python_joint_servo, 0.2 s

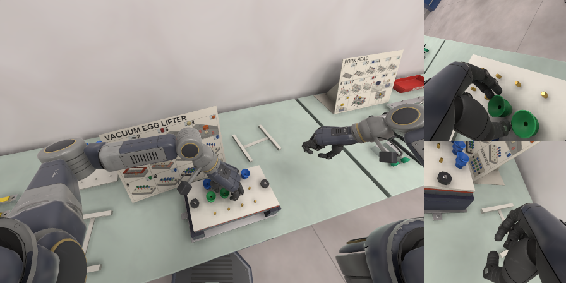R joints 85 75 -82 89 108 -79 -65, 421 -363 193, 1 0 -100, 42 91 1, 7, tips 17 30 107, 18 63 108, 7 43 74, -10 40 66, -21 39 59. L joints 28 67 -95 106 87 -61 -36, 306 -44 136, 0 0 -100, 33 94 0, 40, tips 15 -19 125, 24 -74 126, 7 -74 125, -10 -41 61, -21 -39 56. Torso joints 670. Base. Head 0 52. Camera 108 -2 674, 61 0 -79, 0 -100 0
right.servo_j([1.485, 1.304, -1.439, 1.551, 1.879, -1.387, -1.126])
right.gripper.move(0.007)
right.move_thumb(0.017, 0.030, 0.107)
right.move_index(0.018, 0.063, 0.108)
right.move_middle(0.007, 0.043, 0.074)
right.move_ring(-0.010, 0.040, 0.066)
right.move_little(-0.021, 0.039, 0.059)
left.servo_j([0.483, 1.177, -1.654, 1.852, 1.526, -1.058, -0.622])
left.gripper.move(0.040)
left.move_thumb(0.015, -0.019, 0.125)
left.move_index(0.024, -0.074, 0.126)
left.move_middle(0.007, -0.074, 0.125)
left.move_ring(-0.010, -0.041, 0.061)
left.move_little(-0.021, -0.039, 0.056)
torso.move(0.670)
base.move(0.000, 0.000, 0.000)
head.move(0.000, 0.909)

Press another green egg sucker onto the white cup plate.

right.move_middle(0.007, 0.043, 0.073)
left.servo_j([0.477, 1.213, -1.600, 1.873, 1.564, -1.097, -0.596])
left.move_thumb(0.015, -0.020, 0.125)
left.move_ring(-0.010, -0.041, 0.063)
left.move_little(-0.021, -0.039, 0.058)
head.move(-0.001, 0.907)
